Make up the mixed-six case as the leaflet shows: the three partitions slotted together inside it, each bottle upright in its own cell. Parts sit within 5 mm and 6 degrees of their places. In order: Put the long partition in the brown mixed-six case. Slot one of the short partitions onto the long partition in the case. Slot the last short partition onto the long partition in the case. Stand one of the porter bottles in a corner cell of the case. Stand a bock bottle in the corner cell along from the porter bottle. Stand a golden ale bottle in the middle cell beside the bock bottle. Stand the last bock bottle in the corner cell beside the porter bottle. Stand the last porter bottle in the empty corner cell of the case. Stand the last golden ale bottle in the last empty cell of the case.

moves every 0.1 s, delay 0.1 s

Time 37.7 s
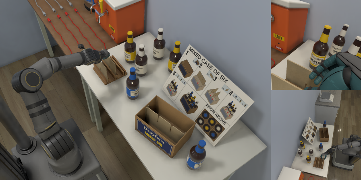C553 R455760500473587542583500555016t513525605i518554605m503554606e402694406

R501524499
R501530499t500504500i500497500m500496500
R501530499t500506500i500495500m500494500
R501525499m500494500
R501516499t500506500i500495500m500494500
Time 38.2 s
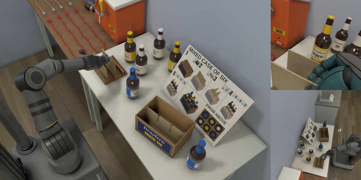C553 R455770500473587542583500555009t513529605i518551605m503550606e404695408

Rt500505500i500495500m500494500
Rt500505500i500495500m500494500
Rt500501500i500494500m500498499
Rt500504498i500498499m501498498
Ri499500499
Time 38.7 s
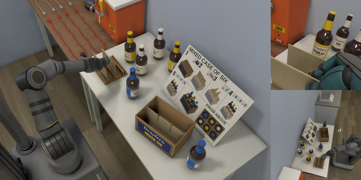C553 R455773500473587542583500555000t513532606i518545606m503545606e405696410

hold
hold
hold
Re498502501
Re491508503
Re483516505
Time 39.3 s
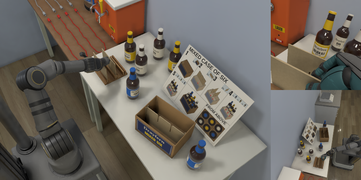C553 R455773500473587542583500555000t513533604i517546605m504546606e405696410

Re478522507
Re477525507
R501494499
R501486499e491506499
R502472498e497494493
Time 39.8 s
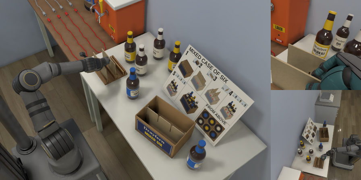C553 R455773500473587541583500555000t513533604i517546605m504546606e397704412

R503460496e498488489
R506447493e499484485
R509439489500501501500e499483483
R513435484501503501500e498484482
R517434479501506500500
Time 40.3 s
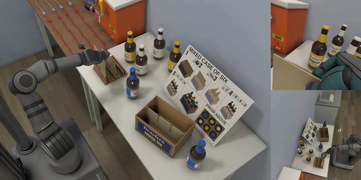C553 R456756498473587542584500555000t513533604i517547605m504545605e396699407

R519435476501509500500
R521436473501512500500
R523439470501515500500
R526443466502518500500e491506499
R530450461502520500500e489516509
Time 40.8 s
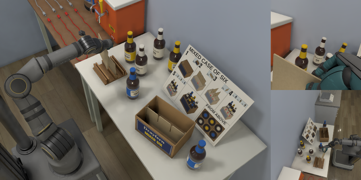C553 R464729489478586546590499544000t513533604i517547605m504545605e394695401

R533457457502521500500e492517512
R536467453502521500500e496512510
R539477449502521500500
R542489446502522500500
R543498445502522500500
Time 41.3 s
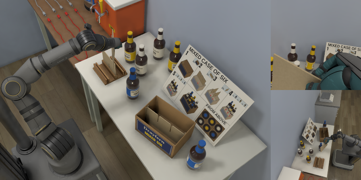C553 R476713474491584553598498519000t513533604i517547605m504545605e392699403

R544506444502522500500
R544511444502522500500
R543514444502522500500
R543516444502522499500e510504513
R543517445502522499500e514504515
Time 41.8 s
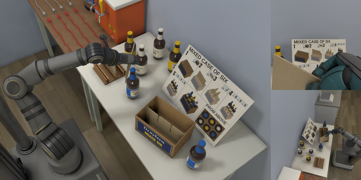C553 R497714449510582556599499484000t513533604i517547605m504545605e393699405

R543517445502522499500e518503516
R543517445502522500500i500497499e523500515
R543517445502521500500e527498514
R543517445502520500500e531496512
R543517445501518500500e534493509
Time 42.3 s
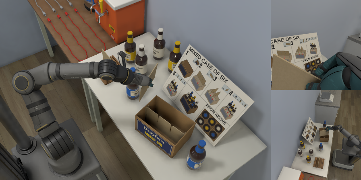C553 R515721426527580553589499455000t513533604i517546605m504545605e401699411

R541519447501516500500e536490505
R539521450501513500500e537487501
R533524458501509499500e533487497
R527524466501506499500e528487494
R519522477500504499500e520490493
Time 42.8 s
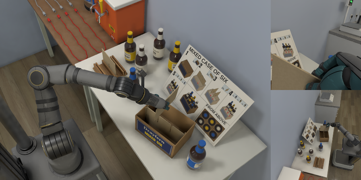C553 R532729405538580547577501437000t513533604i517546605m504545605e416695413

R512517485e513493494
R506510493
hold
R501501499
hold
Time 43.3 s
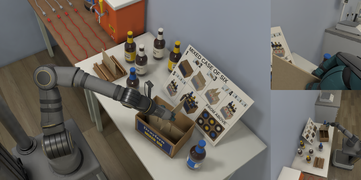C553 R537735399540579546575500434000t513533604i517546605m504545605e422692411

hold
hold
R501502501498499499500
R502505502495498497500
R502509504493497495500
R502511504493497494500
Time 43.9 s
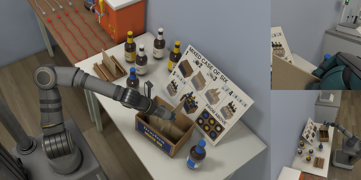C553 R538736399541580545576498435000t513533604i517546605m504545605e421692411

R501513503
R501514500
R500514498
R499513497499500500500
R500511499498499502500
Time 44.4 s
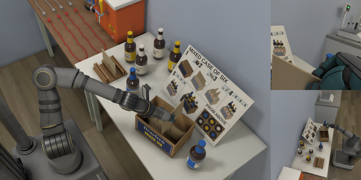C553 R538741400544580541577490437000t513533604i517546605m504545605e421690409

R503510502496499504500
R505511505495500505500
R506514506495500505500
R505519505496500504500
R504523503497500503500
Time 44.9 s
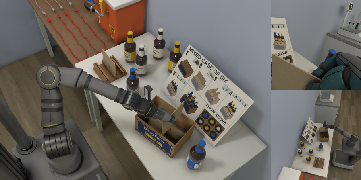C553 R539747401540584536578490438000t513533604i517546605m504545605e423693412

R503527501
R502529500
R501531500e515489489
R501533499
R500537498500500501500
